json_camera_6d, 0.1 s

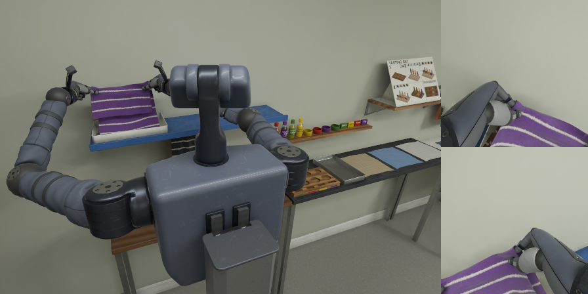R -330 -264 1187, -88 22 41, 18 -65 73, 0, tips 14 41 125, 16 53 126, 6 45 62, -10 43 56, -22 42 51. L -526 -232 1128, 50 -1 87, 76 49 -43, 0, tips 15 -40 125, 16 -52 126, 7 -45 63, -10 -43 56, -22 -42 51. Base. Camera 1816, -1 -89 -45
{"right": {"position": [-0.330, -0.264, 1.187], "rotation": [-0.434, -0.722, -0.538, 0.179, -0.655, 0.734], "gripper": 0.000, "thumb": [0.014, 0.041, 0.125], "index": [0.016, 0.053, 0.126], "middle": [0.006, 0.045, 0.062], "ring": [-0.010, 0.043, 0.056], "little": [-0.022, 0.042, 0.051]}, "left": {"position": [-0.526, -0.232, 1.128], "rotation": [0.416, -0.874, -0.251, 0.761, 0.486, -0.429], "gripper": 0.000, "thumb": [0.015, -0.040, 0.125], "index": [0.016, -0.052, 0.126], "middle": [0.007, -0.045, 0.063], "ring": [-0.010, -0.043, 0.056], "little": [-0.022, -0.042, 0.051]}, "base": [0.000, 0.000, 0.000]}

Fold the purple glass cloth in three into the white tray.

{"right": {"position": [-0.334, -0.263, 1.198], "rotation": [-0.434, -0.723, -0.538, 0.179, -0.655, 0.734], "gripper": 0.001, "thumb": [0.016, 0.052, 0.121], "index": [0.018, 0.042, 0.122], "middle": [0.006, 0.045, 0.062], "ring": [-0.011, 0.044, 0.055], "little": [-0.022, 0.042, 0.050]}, "left": {"position": [-0.530, -0.231, 1.140], "rotation": [0.416, -0.874, -0.251, 0.762, 0.486, -0.428], "gripper": 0.000, "thumb": [0.015, -0.052, 0.122], "index": [0.018, -0.041, 0.122], "middle": [0.007, -0.045, 0.063], "ring": [-0.010, -0.042, 0.056], "little": [-0.022, -0.042, 0.051]}, "base": [0.000, 0.000, -0.001]}
